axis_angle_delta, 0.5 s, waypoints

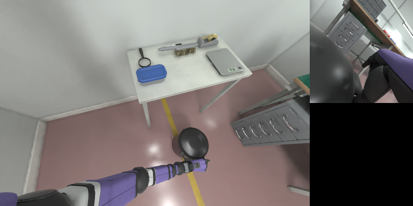R 553 -99 360, 57 -10 -81, 80 -14 58, 47, tips 15 2 122, 15 93 121, 6 36 87, -9 31 79, -18 32 70. Base. Camera 217 59 1268, 12 42 -90, 96 -28 0

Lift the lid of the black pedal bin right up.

position: -0.3 1.5 6.5; rotation: -0.76 -0.44 0.47 16.1; gripper: 4.7; thumb: 0.0 0.0 0.0; index: 0.1 -0.1 0.0; middle: 0.0 0.0 0.0; ring: 0.0 0.0 -0.1; little: 0.0 0.0 0.1
base: 0.0 0.0 0.0
